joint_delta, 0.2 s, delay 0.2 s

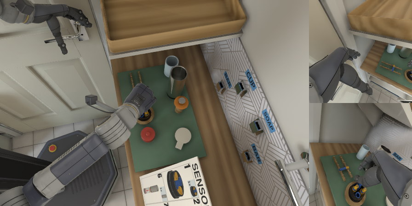R joints -39 7 21 90 26 -48 -22, 482 30 100, 12 31 -94, 82 51 27, 7, tips 15 31 125, 15 62 125, 6 44 74, -10 40 65, -22 40 59. L joints 11 -18 1 143 2 -82 37, 354 226 242, 27 -34 -90, -77 -63 1, 96, tips 15 12 123, 21 -106 124, 4 -106 125, -13 -107 122, -28 -104 102. Torso joints 741. Base. Camera 410 -261 786, 15 34 -93, 93 -36 2

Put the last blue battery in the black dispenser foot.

R449509421456364593334499t500500500i500499500m500500500r500500500l501500500 B500500500
